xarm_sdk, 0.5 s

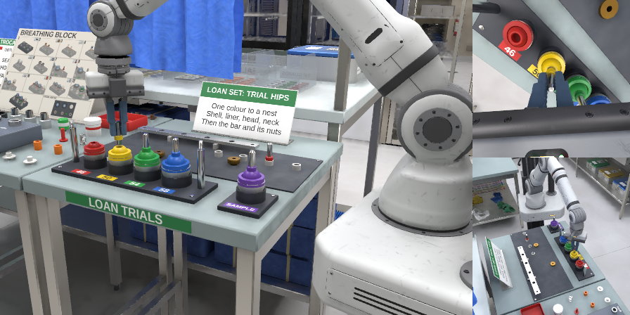R 653 153 100, 0 0 -100, -51 -86 0, 11. Camera -105 752 359, 57 -76 -32, -80 -60 2
arm.set_servo_cartesian([653.4, 153.0, 100.5, -179.9, -0.1, -30.5])
arm.set_gripper_position(83)

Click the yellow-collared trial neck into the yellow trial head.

arm.set_servo_cartesian([651.3, 153.4, 83.4, -180.0, -0.1, -30.5])
arm.set_gripper_position(46)
